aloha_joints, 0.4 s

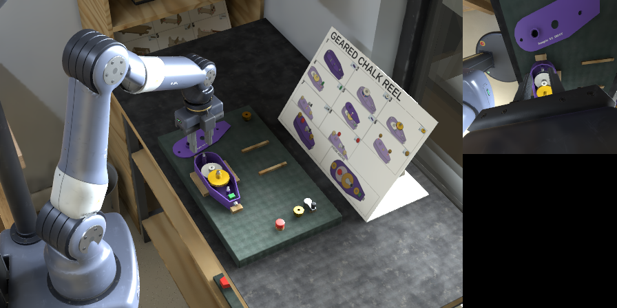R joints -41 27 94 0 59 -75, 375 269 105, 0 0 -100, 90 43 0, 35. Torso joints 491. Base. Camera 206 -934 1273, 14 69 -71, 98 -20 0
[-0.708, 0.468, 1.633, -0.004, 1.038, -1.302, 0.32, 0.491, 0.000, 0.000, 0.000]

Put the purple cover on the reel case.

[-0.853, 0.588, 1.558, 0.006, 0.992, -1.243, 0.32, 0.491, 0.000, 0.000, 0.000]
